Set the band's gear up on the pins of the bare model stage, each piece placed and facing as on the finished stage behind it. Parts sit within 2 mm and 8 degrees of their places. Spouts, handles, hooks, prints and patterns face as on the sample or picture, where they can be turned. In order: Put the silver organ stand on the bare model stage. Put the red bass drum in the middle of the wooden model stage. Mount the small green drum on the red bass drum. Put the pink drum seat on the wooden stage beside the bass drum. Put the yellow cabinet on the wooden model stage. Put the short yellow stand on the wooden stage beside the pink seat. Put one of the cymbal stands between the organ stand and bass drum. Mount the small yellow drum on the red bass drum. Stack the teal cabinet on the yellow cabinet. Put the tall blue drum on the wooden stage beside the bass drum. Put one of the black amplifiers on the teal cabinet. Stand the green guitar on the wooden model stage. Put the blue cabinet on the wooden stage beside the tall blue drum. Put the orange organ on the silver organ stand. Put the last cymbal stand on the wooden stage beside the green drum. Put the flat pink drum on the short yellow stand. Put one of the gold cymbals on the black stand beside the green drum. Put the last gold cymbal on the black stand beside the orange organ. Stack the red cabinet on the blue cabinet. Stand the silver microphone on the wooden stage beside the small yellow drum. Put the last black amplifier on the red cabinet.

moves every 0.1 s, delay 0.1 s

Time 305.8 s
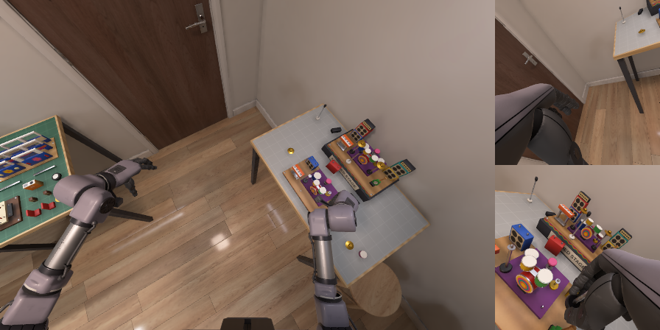C568 R585692285500600500576500565017t515528625i522560626m505560625r488542556l472539551e554650186 L401668302500600500462500408096t515512623i526395624m505394625r484394622l460398603e377621200 E500569

R498536508500501500500
R500546503
R500542499
R500531499
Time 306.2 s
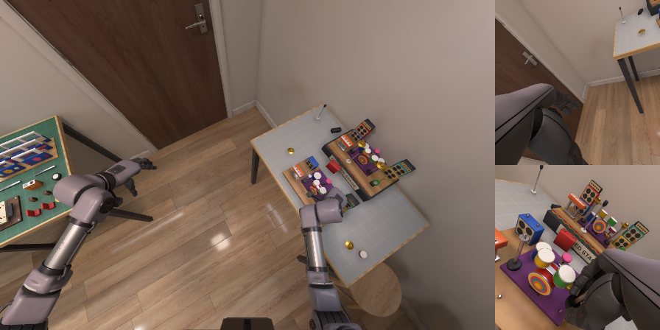C568 R584708289500600499577500564017t515528625i522560626m505560625r488542556l472539551e552651193 L401668302500600500462500408096t515512623i526395624m505394625r484394622l460398603e377621200 E500569

R500517499
hold
hold
hold
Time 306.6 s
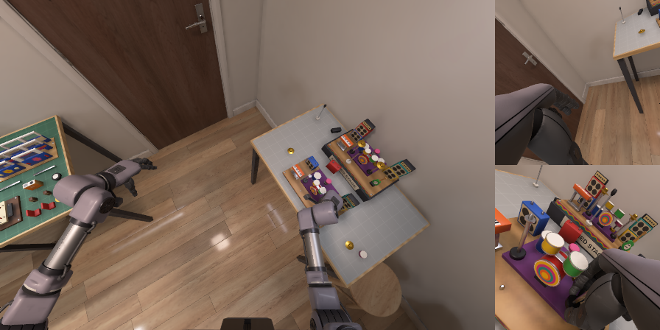C568 R584714289500600500577500564017t515528625i522560626m505560625r488542556l472539551e552651193 L401668302500600500462500408096t515512623i526395624m505394625r484394622l460398603e376621200 E500569

R500500500
R500502501
R500505501
R500506501
R500505500
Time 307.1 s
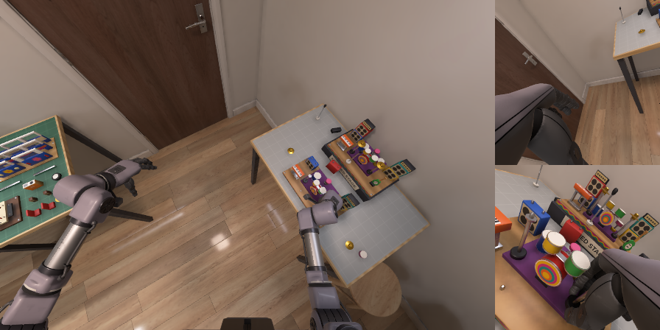C568 R584715289500600500577500564017t515528625i522560626m505560625r488542556l472539551e552651194 L401668302500600500462500408096t515512623i526395624m505394625r484394622l460398603e376621200 E500569

R500504500
R500503500
R500503500
hold
